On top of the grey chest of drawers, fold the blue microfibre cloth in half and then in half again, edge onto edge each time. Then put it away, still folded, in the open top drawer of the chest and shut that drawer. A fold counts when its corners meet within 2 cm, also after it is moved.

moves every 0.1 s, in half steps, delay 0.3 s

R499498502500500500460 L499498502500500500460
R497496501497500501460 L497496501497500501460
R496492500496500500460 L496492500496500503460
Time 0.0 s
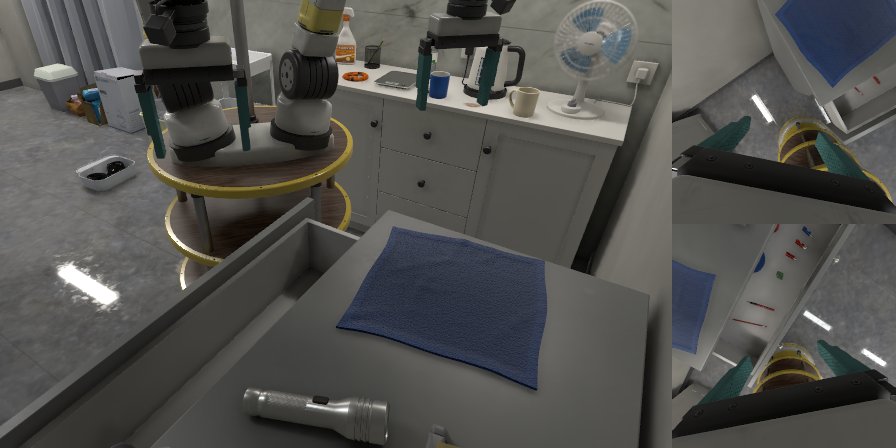C534 R451574402500600500402500478110e411497481 L553574451500600500402500479110e508491526

R494484499492500503460 L494484499492500503500
R492476498488500505460 L492476498489500504460
R490470497486500506460 L490470497487500504460
R489468495486500506460 L491468495486500506460
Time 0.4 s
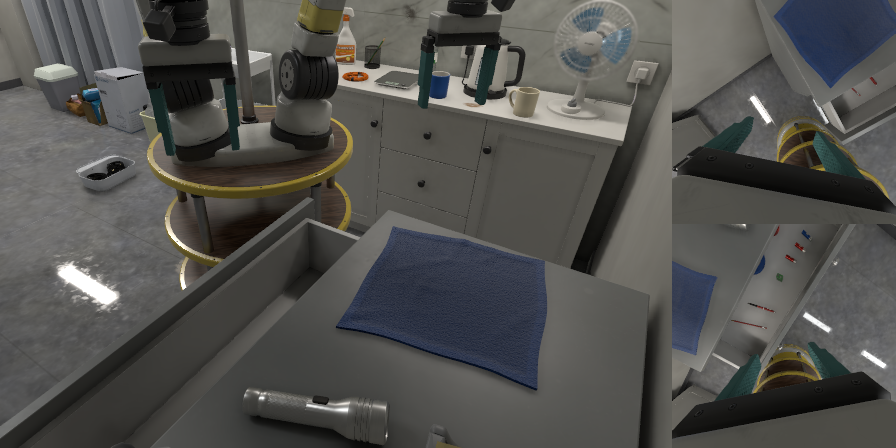C534 R451574402500600499402499478080e411496482 L553573451499600499402499479102e507491526

R489470495486500506500 L489468495485500508460
R489470495484500505500 L489468495483500507500
R486466493483500507500 L488464494481500506500
R481458488479500510500 L482458491480500508500
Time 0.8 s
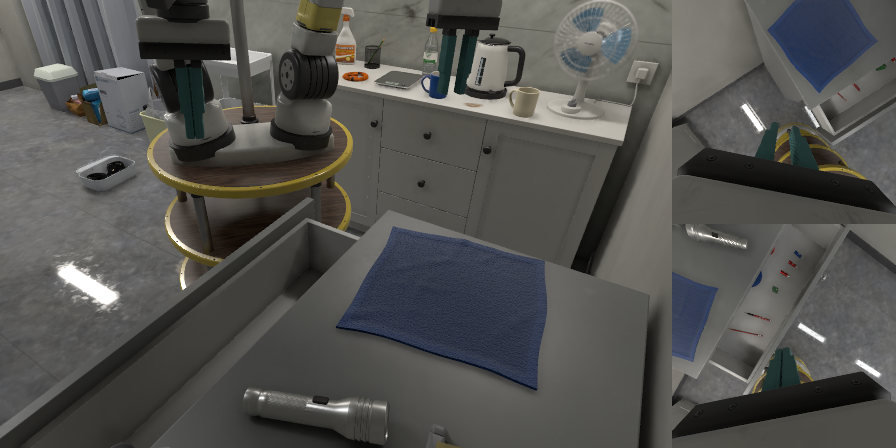C534 R449568401495599489403493479000e410494486 L551568450496599489402493479021e506490530

R474450485474500511500 L474450485474500511500
R465440480469500513500 L465440480469500513500
R459436479466500514500 L459434479466500514500
R458434476463500515500 L457436478463500515500
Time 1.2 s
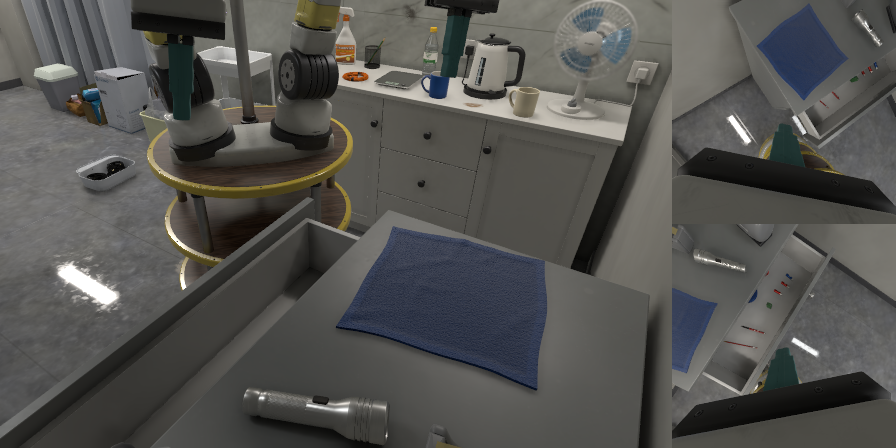C534 R446559398489596473403483481000e409492491 L548559447489596474403483481000e503489535

R463446481463500515500 L462446483463500515500
R470462489465500516500 L469462491465500516500
R482484504471500512500 L484486505471500512500
R499510524480500508500 L499510524480500508500
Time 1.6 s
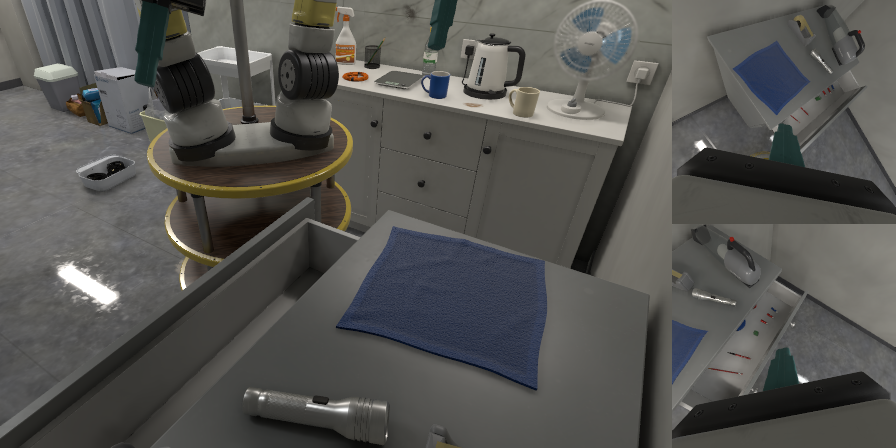C534 R438547393480586453405471486000e404489500 L541547443480586452405471486000e498488544

R511524544488500505500 L510522546488500505500
R522528563494500504500 L522528563494500504500
R527528574497500501500 L528528573
R528526577 L529528575
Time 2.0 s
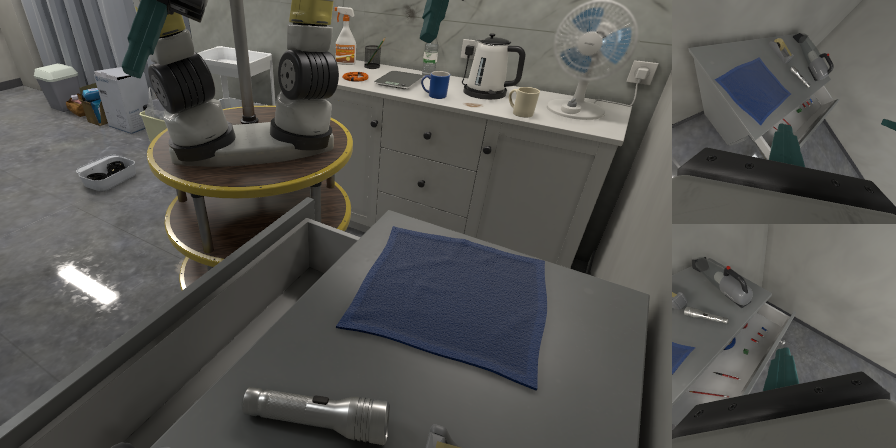C534 R435543394473572436409460493000e400488508 L537543444473572436409460493000e494488551

R529530575 L531530576
R530536574 L529534575
R529540571 L526540572
R524544568 L526544569
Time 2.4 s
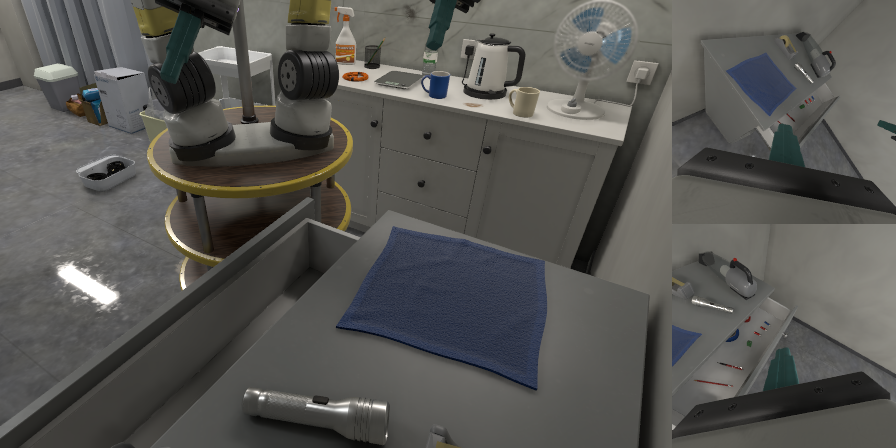C534 R441550411473569433409459495000e397488515 L544550460472569433409458495000e492488556

R522546563 L523546561
R521544556 L521544556
R518542549 L518542549
R514538543 L514538543
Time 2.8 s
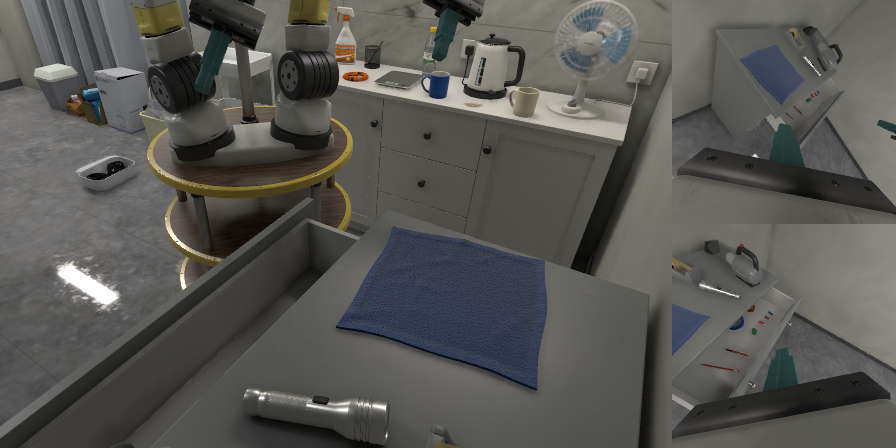C534 R447558424472569433409458495000e396487517 L549558474472569433409458495000e492489557

R511528532 L511528532
R507518522 L507518522
R503510513 L503508513
L499502506
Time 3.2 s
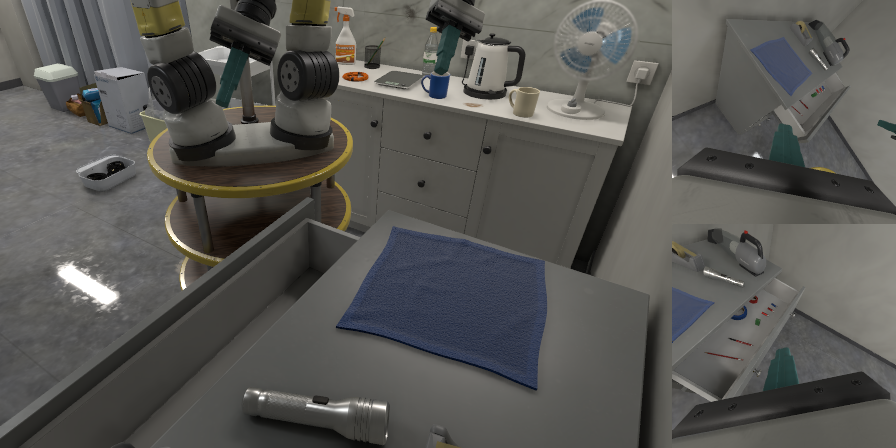C534 R452569436472569433409458495000e397487517 L554568485472569433409458495000e494489555

hold
hold
hold
hold
hold
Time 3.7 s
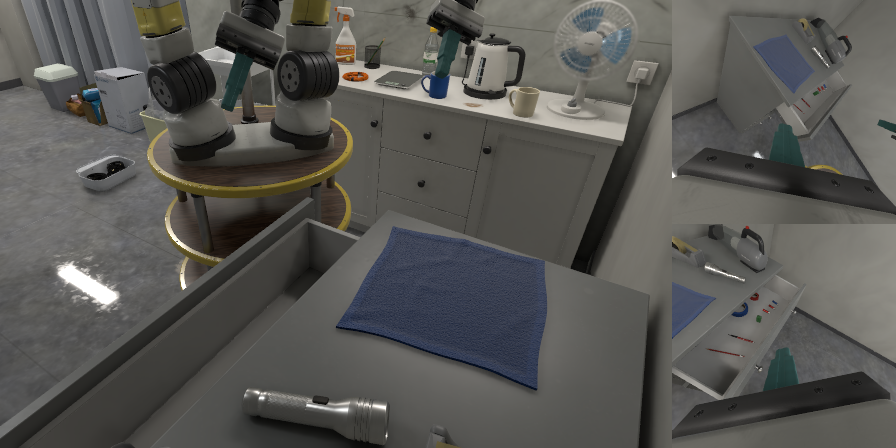C534 R453571438472569434409459494000e398487517 L555570487472569434409458495000e496489554

R496498503 L496498503
R496498504
L496498503
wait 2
R507504495501496498507 L498502486501496498510
R518510487502490496509 L499508466502490496500
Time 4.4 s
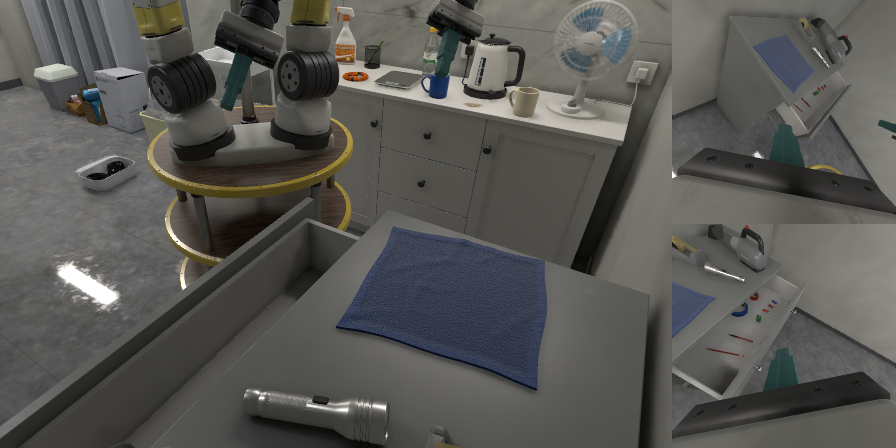C534 R452570438472570434409459494000e398487517 L555570488472570434409459494000e495489554

R531518475503484495500 L499516441504484496500
R543524468504480493513 L502524420505480494507
R551526461505476491500 L502528407505476491500
R554528460505472489505 L502528403505472489505
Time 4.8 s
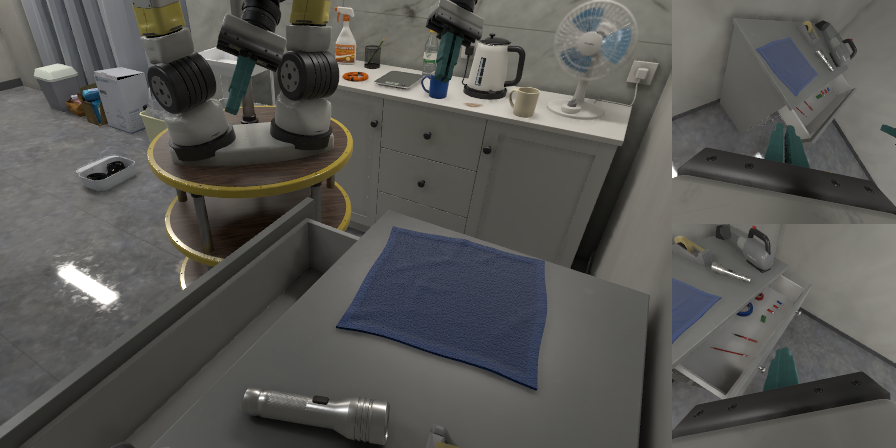C534 R455572436477571433409460489000e399487516 L555572482477571433409460489010e495489554

R554528460505472489500 L502528400507472490500
R555530458505472489505 L502528400507472490504
R557530459505472489500 L504530399507472490500
R554528460505472489504 L503530401507474490504
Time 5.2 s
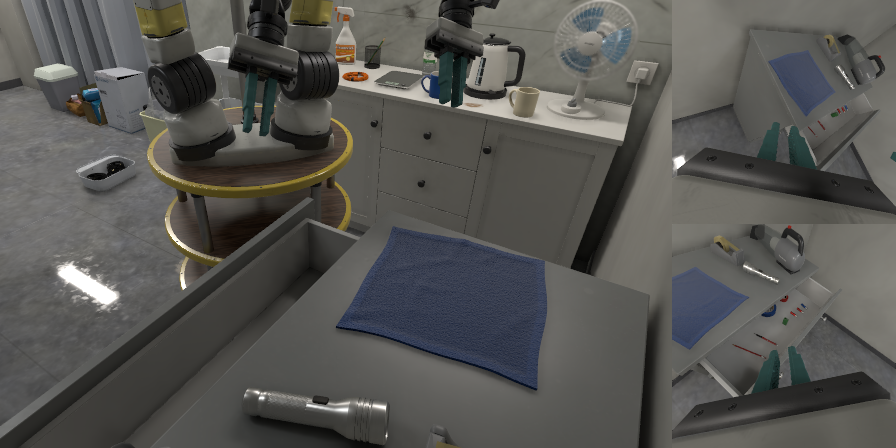C534 R467578427494574433410467471017e403487512 L556578461493575434410467471018e495488552

R553526462504474488500 L503528405505474489500
R549526465504476488504 L502524411505476491505
R547524465505476491500 L501522413504478493500
R544522466505478491500 L502522416504478493500
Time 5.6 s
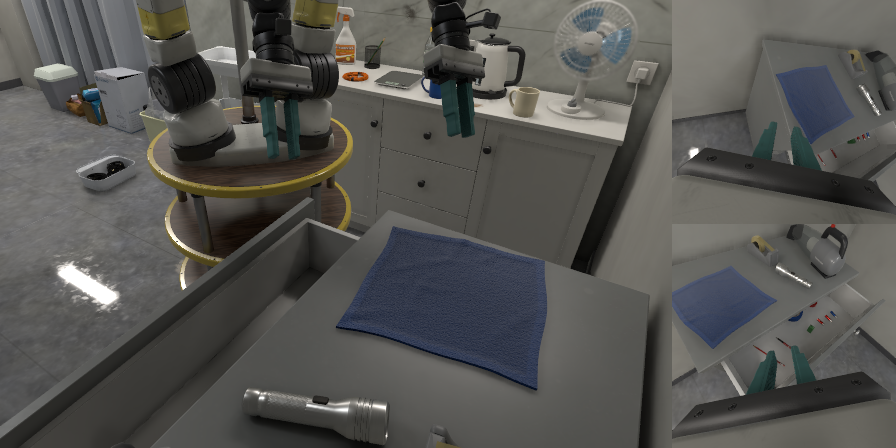C534 R480585417513577438416475452026e408489505 L557585439511579440416475452026e501489542

R544522466505478491505 L501524415505476491504
R549526465505476491500 L501526409505474491500
R554530460505474489504 L502528403505474491505e461530368
R555530458505472489500 L505528402507474490500e447540361
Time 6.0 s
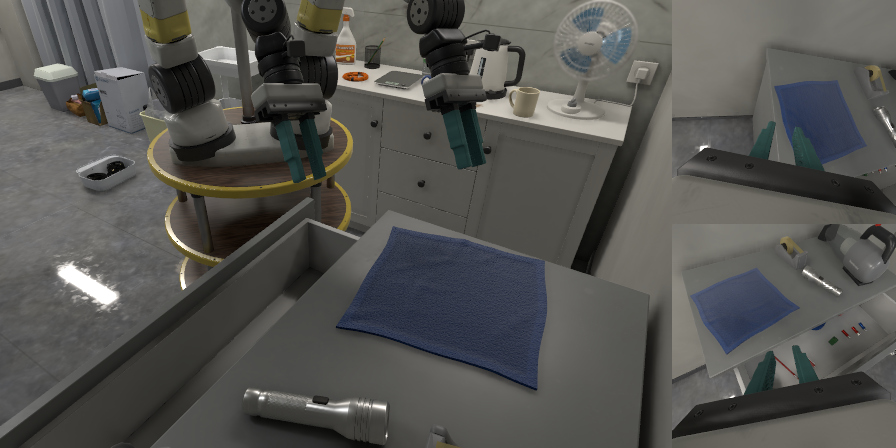C534 R489590410526578443423481439030e412491496 L558590422523580445423481439031e506491527

R554528460505472489505 L503526401508472488504e445554365
R556528461505474489500 L505528402505472489500
R554528460504474488500 L505528402505472489500
R553528462504474488500 L505526406506474492500
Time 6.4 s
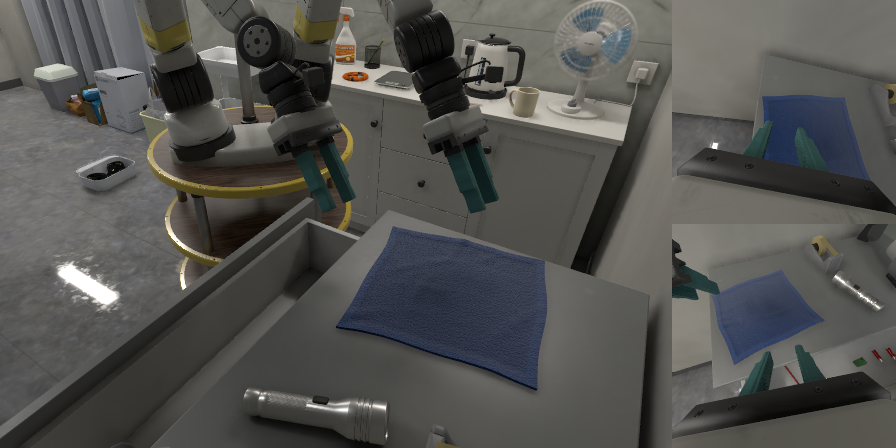C534 R501597401542578453435489424039e415497480 L559597401538581455435489425040e500497500

R547524465505476491500 L501524418505478491500
R534516477504482493500 L502520443504484493500
R520508488501490494500 L500512464502490496503
R508502497 L502502487
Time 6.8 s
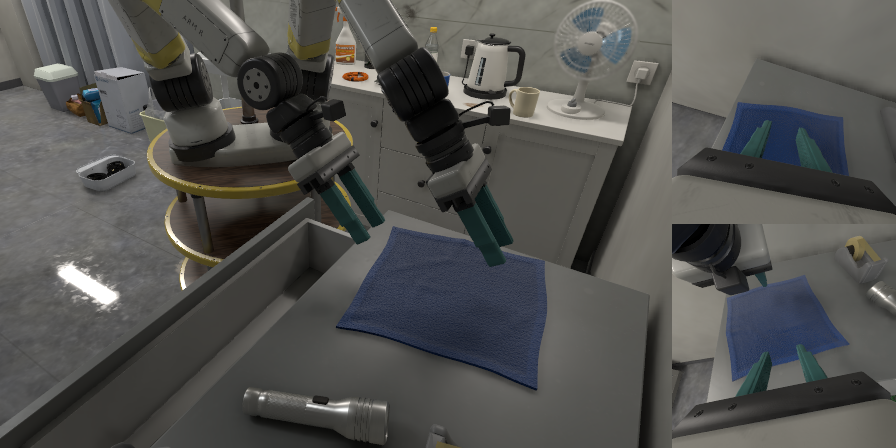C534 R515605391557576468453498412044e410511458 L560604376553580470453498412044e491513474

hold
hold
L499498502
hold
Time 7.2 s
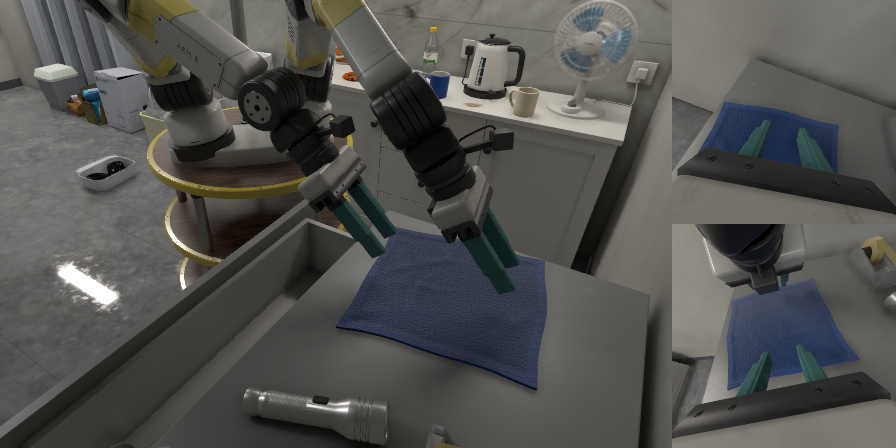C534 R519606388561574472459500409044e407521449 L561607369556579475459501409047e490524464

hold
L499498502
hold
hold
R501498503 L501498503
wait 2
R500510500500498500500 L500508500
R501522498 L503520499500498500500
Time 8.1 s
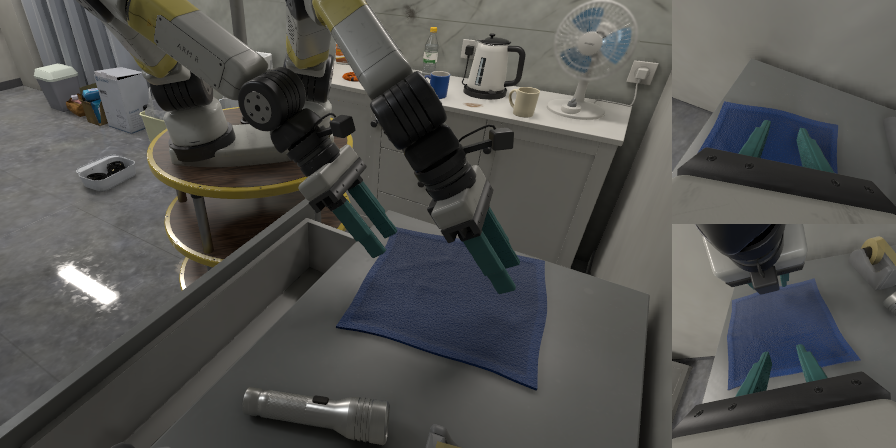C534 R519606388561574472459500409044e408521449 L561606369556579475459500409047e490524464

R503534495 L504534496
R504540493499498502500 L504542496498498499500
R503538495 L504540497
R501530498 L503530499
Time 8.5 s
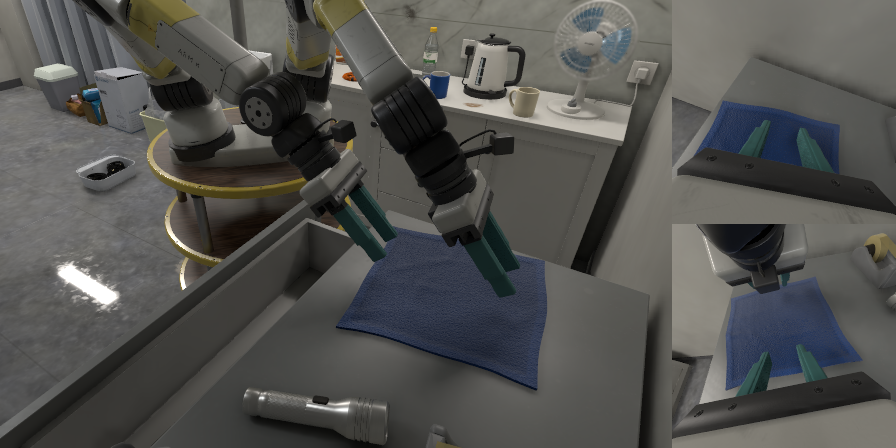C534 R519609388562574473460500409044e408522448 L561609369556579475460500409047e490525462

R500520500500500500500 L502520501
R500512500 L500512500
hold
L499500502500500500497
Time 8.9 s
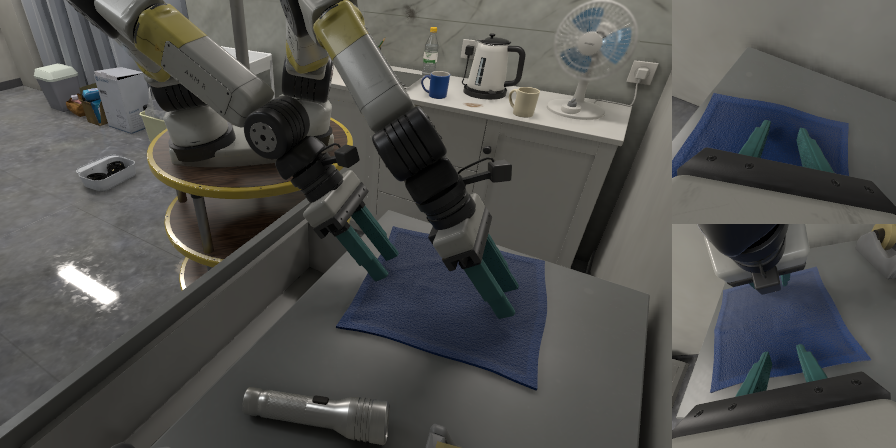C534 R520617386561575473460500408044e410526445 L562617367557578476460500408047e490530459

hold
hold
hold
hold
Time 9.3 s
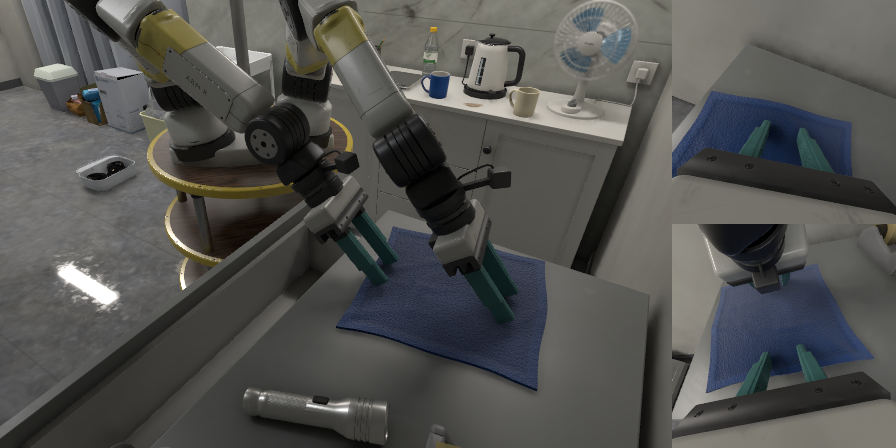C534 R520619386561574473460500408044e411527444 L562619367557578475460500408047e490531458

hold
R499502502
R499504502 L498502504
L498504504500500500503
R499504502
R499504502500500500493 L499504502499500502493
R499506502
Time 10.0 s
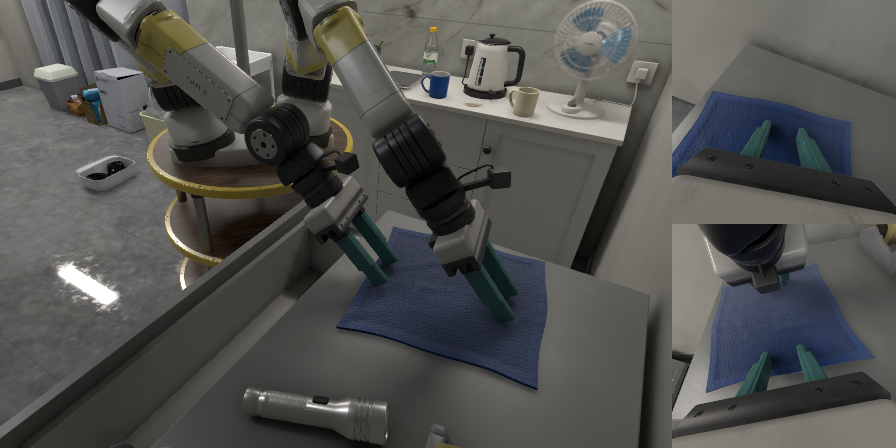C534 R520619386561574473460500408044e411527444 L562619367557578475460500408044e490531458

hold
R499504502
hold
R499506502501500503497
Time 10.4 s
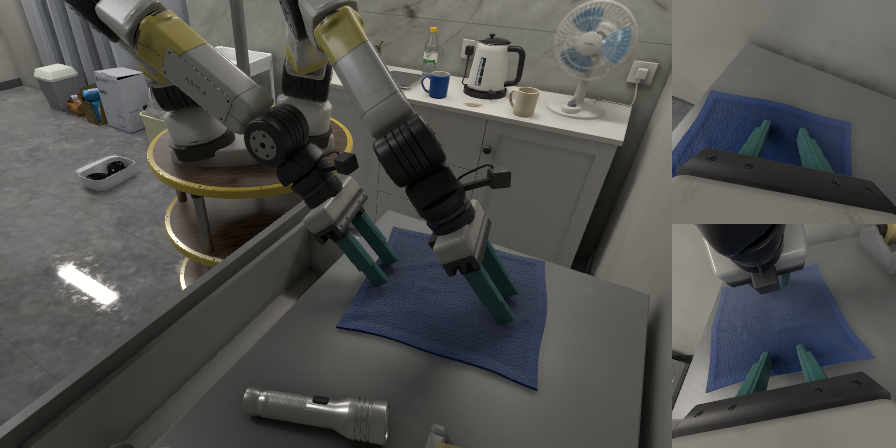C534 R520619386562574473460500408044e411527444 L562619367557578475460499408047e490531458

L499502502
R499506502500500500500
R499506502500500500493 L499502502500500500490
hold
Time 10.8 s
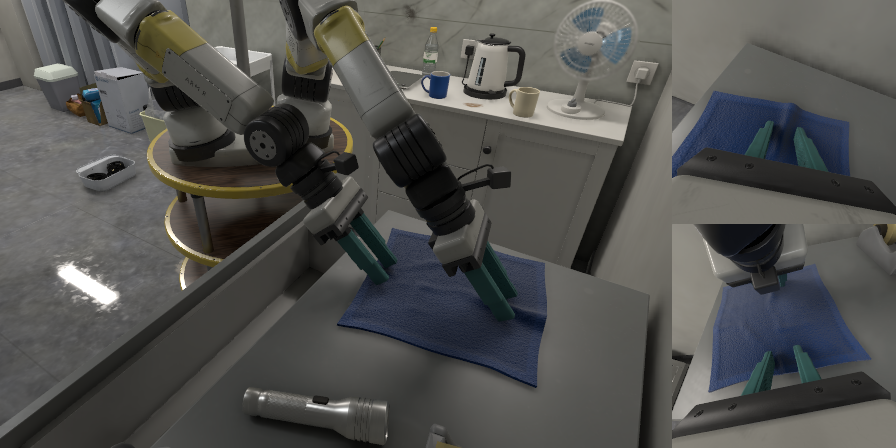C534 R520619386561574474460500408034e411528444 L562619367557578475460499408037e490531458

R498504504
hold
R501506503499500502490 L499504502502500501491
hold
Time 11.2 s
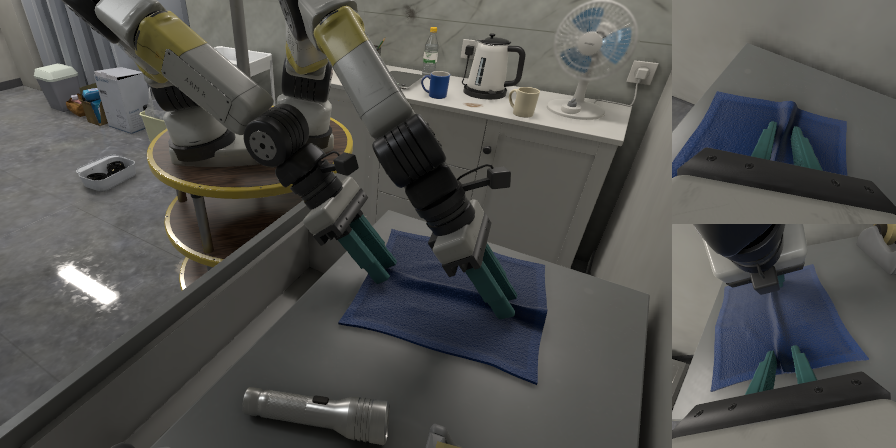C534 R520619386562574474460500408027e411528444 L562619367557578475460499408027e490531458

R498504504 L500502504500500500500
hold
R498506504502500501492 L501504503500500500491
hold
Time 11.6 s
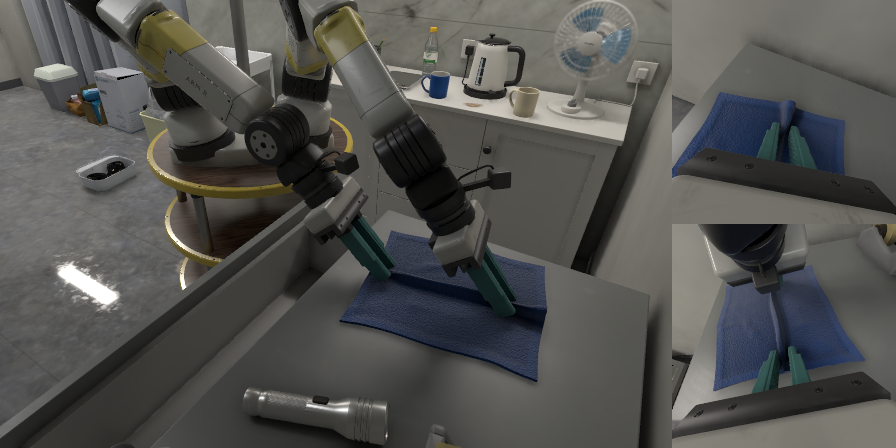C534 R520619386561574473460500408018e411527444 L562619367557579476460500408018e490531458

hold
R499508502
R499508502499500502495 L499502502500500500495
R498506504499500502495
hold
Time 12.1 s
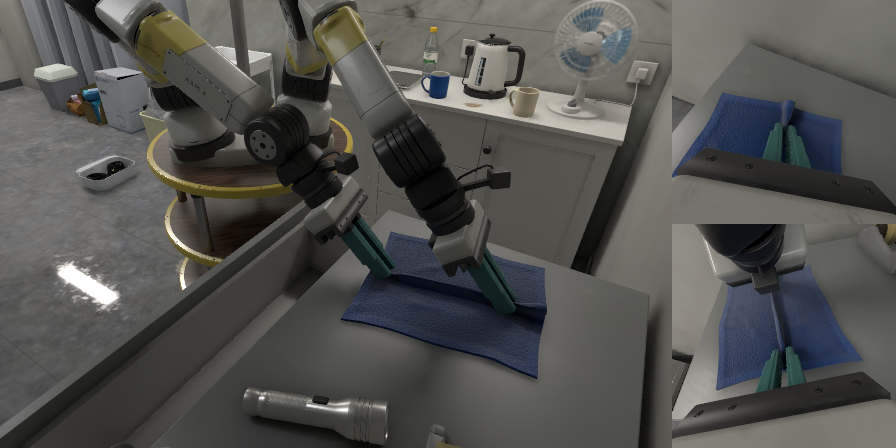C534 R520619386562574474460500408010e411528444 L562619367557578475460500408009e490531458

R498508504502500501500 L501504503
hold
R498506504502500501490
L501502503
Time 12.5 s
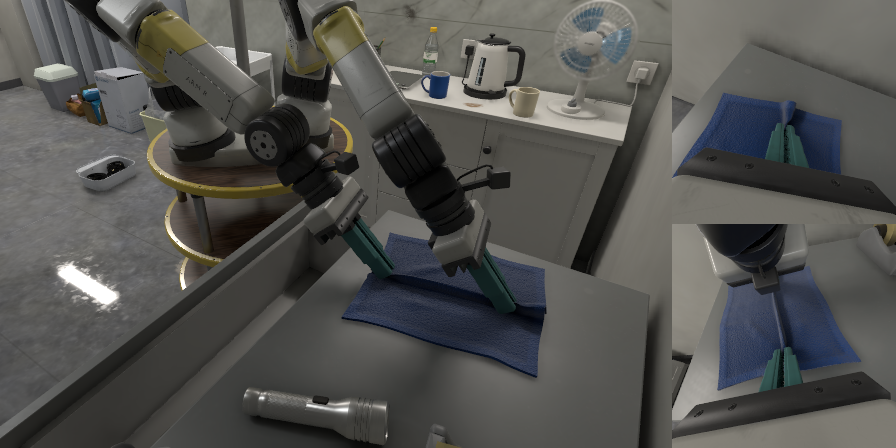C534 R520619386562574473460500408005e411527444 L562619367557578475460500408005e490531458

hold
hold
R498508504
hold
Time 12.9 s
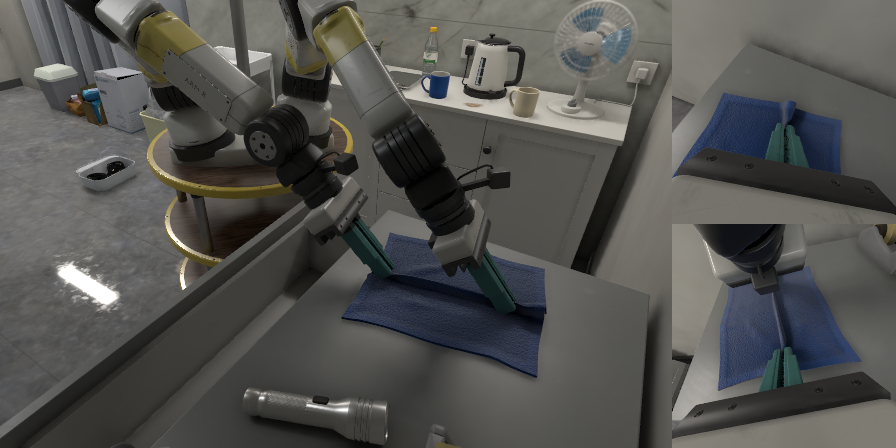C534 R520619386562574474460500408004e411528444 L562619367557578475460500408005e490531458

hold
hold
R498506504
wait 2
L501504503e513506497
Le529502501
Le540500505
Le546502506
Le548504507
Le548506507
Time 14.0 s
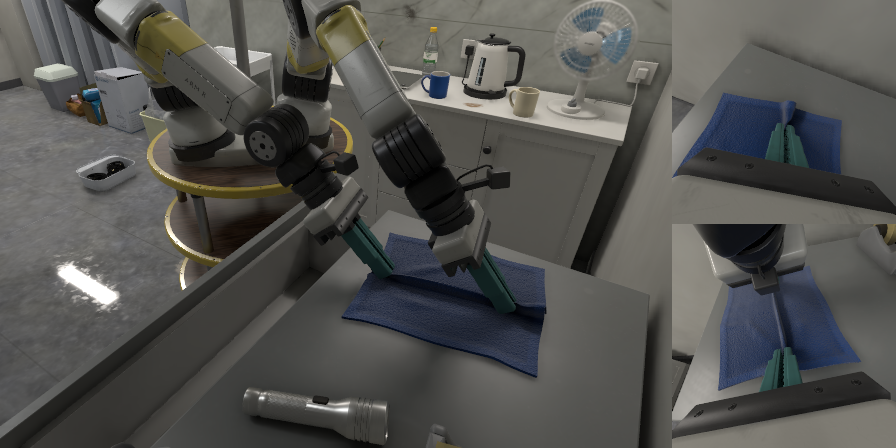C534 R520619386562574474460500408004e411528444 L562619367557578475460500408005e492530459

Le548508507
Le550510507
Le551514506
L499504502e551516506
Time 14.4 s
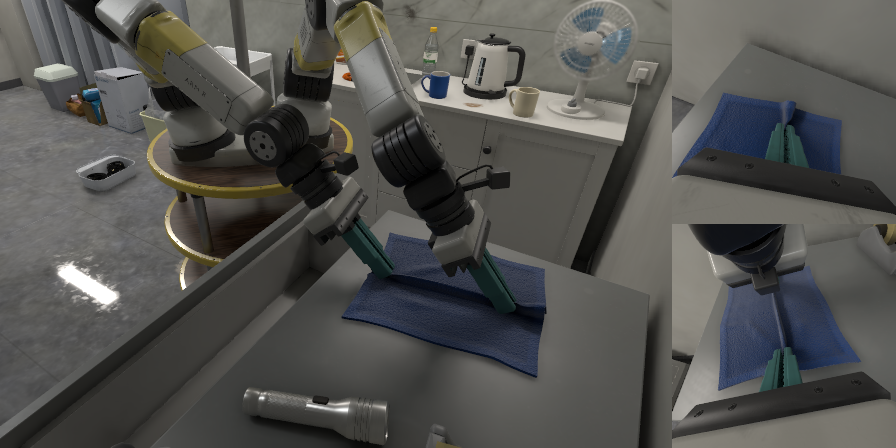C534 R520619386562574474460500408004e411528444 L562619367557578475460500408005e501529462

Le549520505
Le549522505
Le551526506
Le549530505
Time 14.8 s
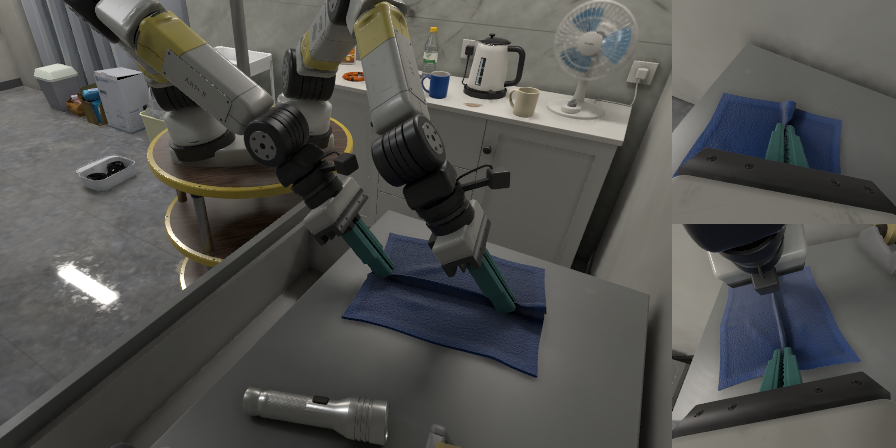C534 R520619386562574474460500408004e411528444 L562619367557578475460500408005e512530464

Le549532505
Le547536504
Le548540502
Le547544501
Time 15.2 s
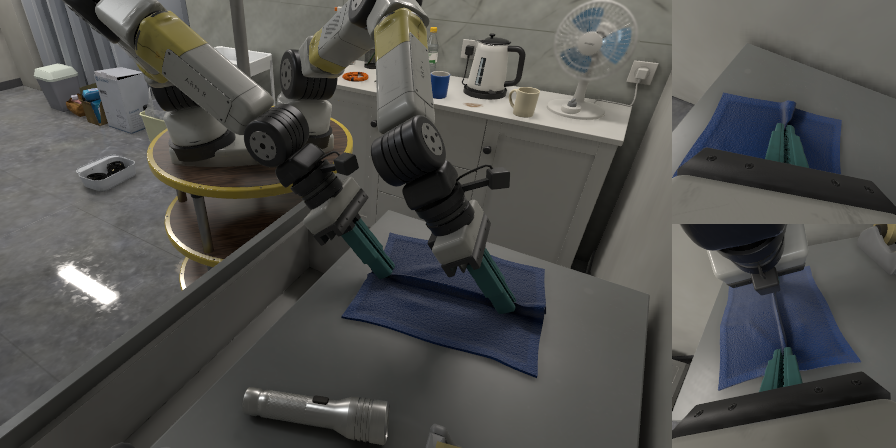C534 R520619386562574474460500408004e411528444 L562619367557578475460500408005e522533467

Le545548500
Le543552499
Le538556499
Le537560498
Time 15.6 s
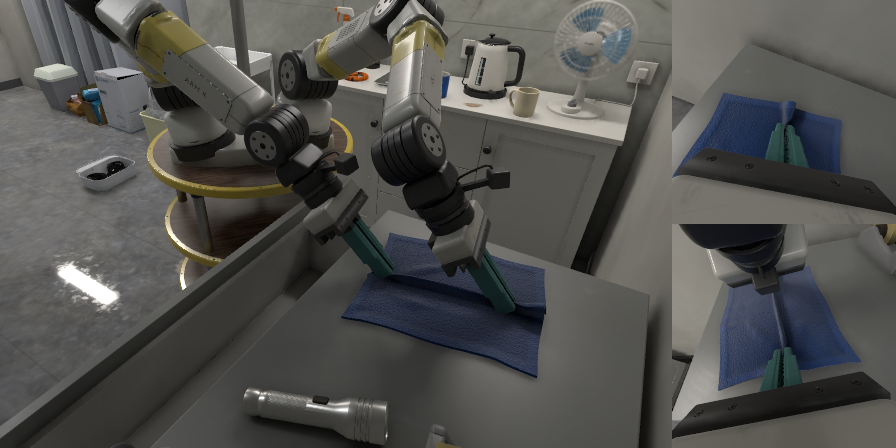C534 R520619386562574474460500408004e410528444 L562619367557578475460500408005e532540468

Le533564497
R496504503499500502500 L499500502499500502500e526556497
R495494502494500504500 L497490501494500504500e519530503
R490478497487500507500 L494474499487500504500
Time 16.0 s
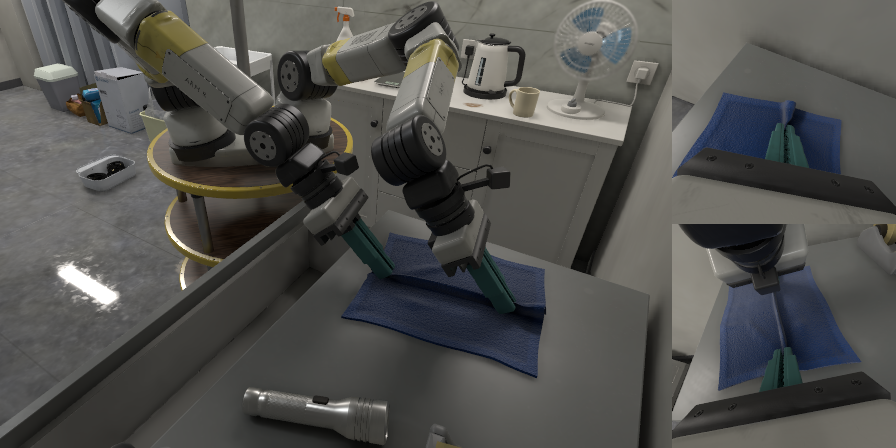C534 R520619386562574474460500408004e410528444 L562619367557578475460500408005e541550469

R485456495478500511500 L488452496478500509500
R481438493470500514500 L482436491471500512500
R475428487465500516500 L477428488466500514500e525480535
R469428482462500517500 L470428485463500515500e525486535
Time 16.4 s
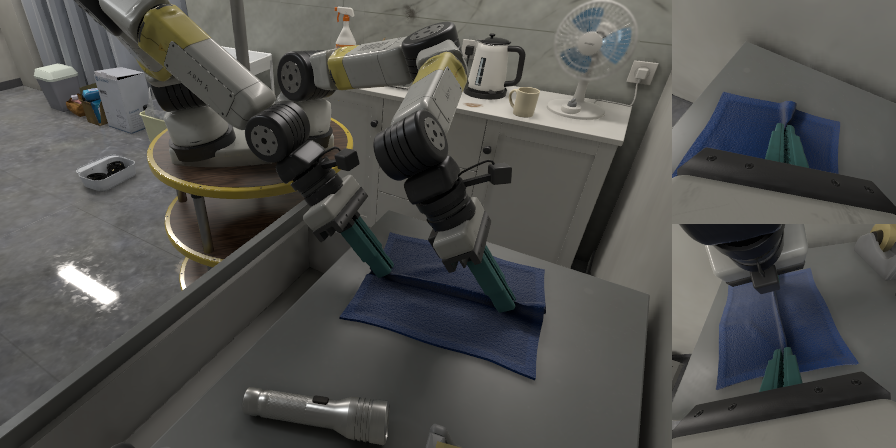C534 R520617385560574470461495408004e412524446 L562617367555579471461494408004e546556472

R463430479462500517500 L464428482462500517500e520486531
R463434481465500516500 L463434484465498516500e516490526
R467448485471500512500 L469446486470500511500
R471460486475500510500 L474458489475500510500
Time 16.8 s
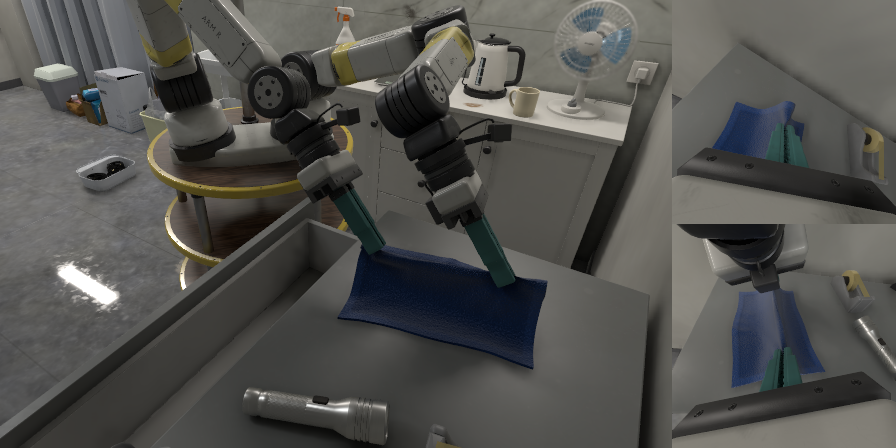C534 R515603382552571453463468412004e421509463 L557602364547574453463468413004e552550480

R475466487477502511500 L478466491477500511500
R478474495477502511500 L479476496477500511500
R480484499475500510500 L484484501475500510500
R489492508478500509500 L491498513478500507500
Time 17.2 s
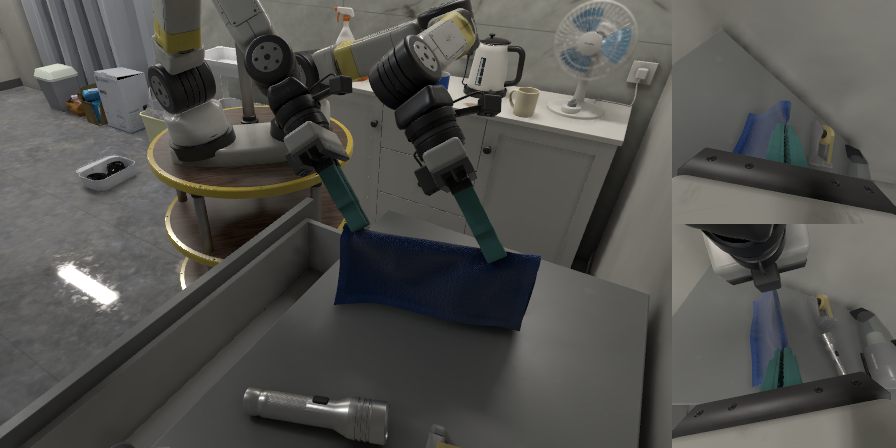C534 R508592379547563438468447422004e433500481 L550590360541566437468446422004e555547486

R501510525482502509500 L502516530486500506500
R510522546488502505500 L513524549491500504500e539524547
R520524562493502501500 L522526563495500502500
R525526571 L526526572497500501500
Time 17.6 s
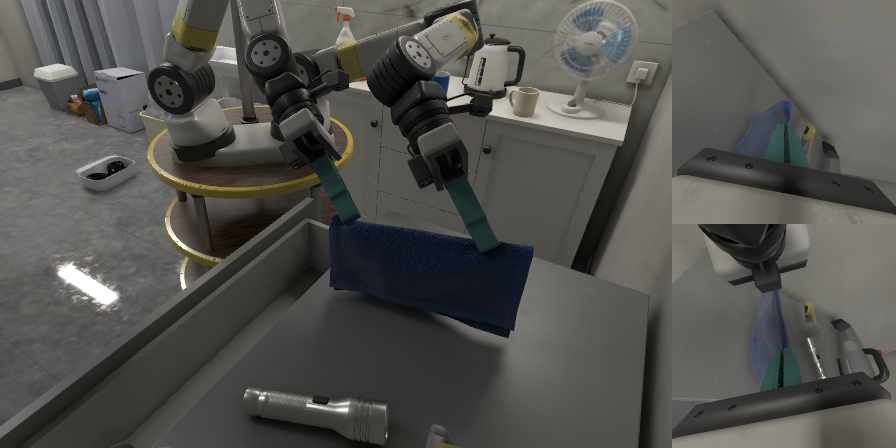C534 R505589379543555429473433431003e453502498 L547588361537557427472432433004e559549491

R525526573 L527526574
R525530573499500502500 L528528573
R526534572 L527534570
R528540568 L528538568
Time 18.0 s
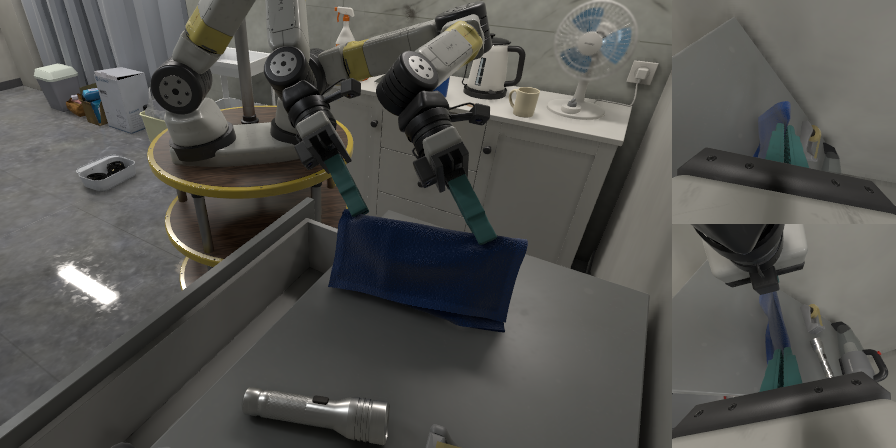C534 R510594391541552425473429435003e467508514 L552594373535555424474428436004e567552504

R524542564 L526542565
R521544560 L522544558
R519544555 L520542553
R517542547 L518540548
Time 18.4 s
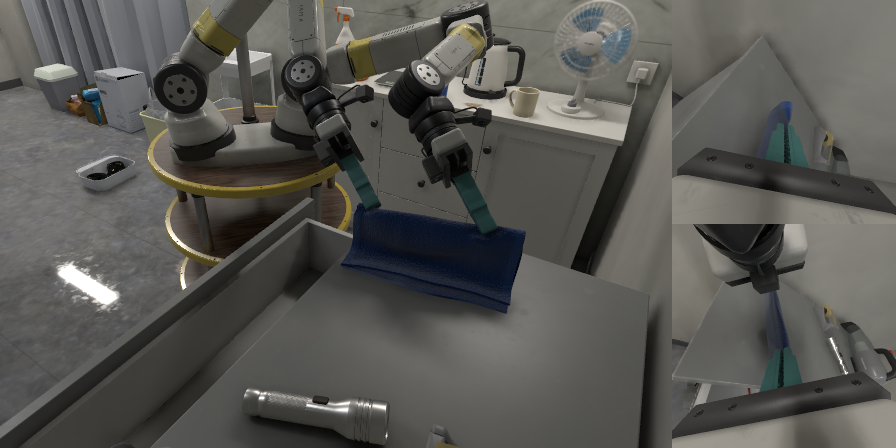C534 R515600405541552425474428436003e475515528 L558600387535555424474428436004e573554519

R515536541 L515536541
R511528532 L509528531
R504518522 L505518521
R503510513 L503508513
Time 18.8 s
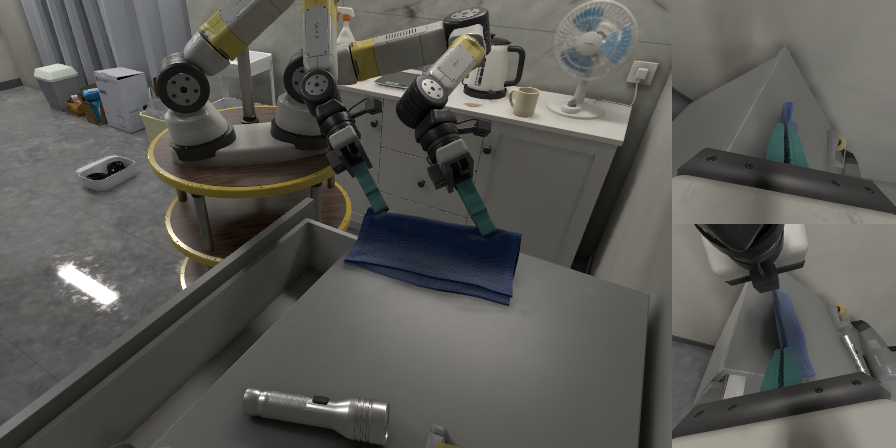C534 R521611418541552425474428436003e481524539 L564611401535555424474428436004e577559531

hold
hold
hold
hold
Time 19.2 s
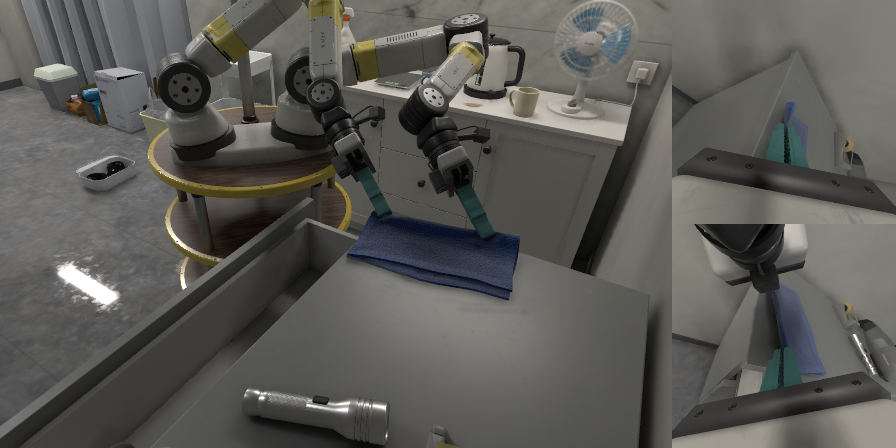C534 R523616423541552425474428436003e484528544 L566616406535555424474428436004e578562536

hold
R496498500 L497498501
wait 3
R496496503500500500513 L496498503500500500512
R498496504500500500522 L496496503500500500522
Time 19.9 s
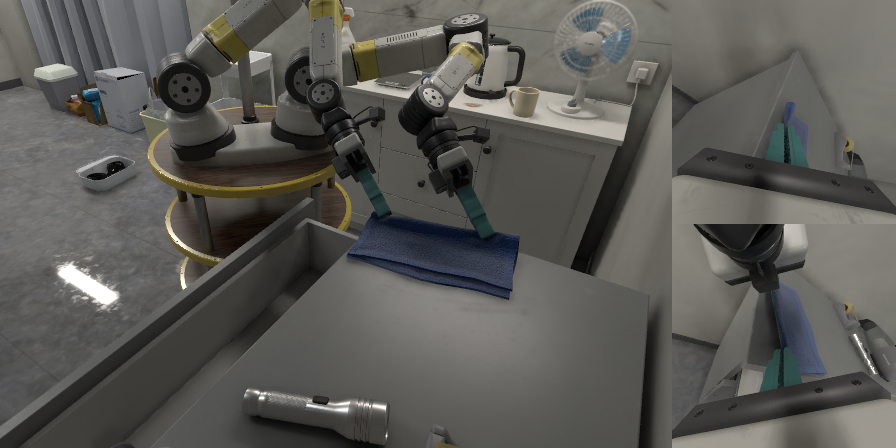C534 R523616423541552425474428435003e484528544 L566616406535555424474428436004e578563536

R498494504 L498496504
R498494504 L500496504
R499494506 L500494504
R499494506 L500492504
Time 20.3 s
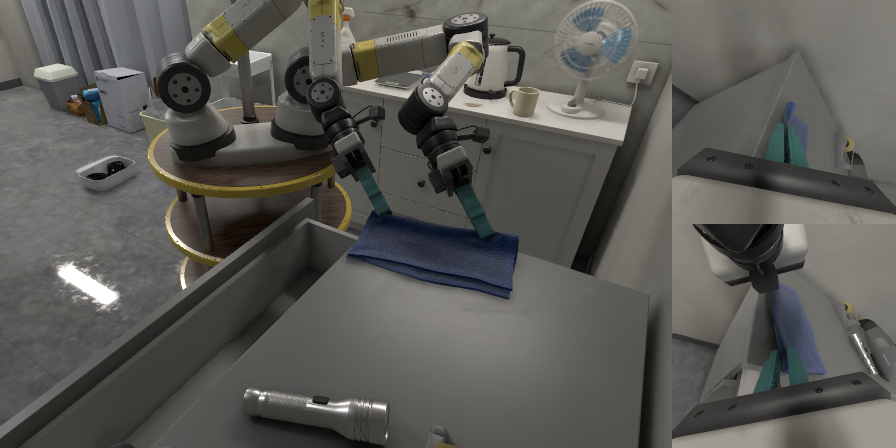C534 R523616423541553425474428435014e483527544 L565616406535555424474428435004e578562536

R500490509 L504490509
R502484514 L513484513
R503476520501502498500 L523476516499502497500
R501472521502506496503 L529470517499506497503
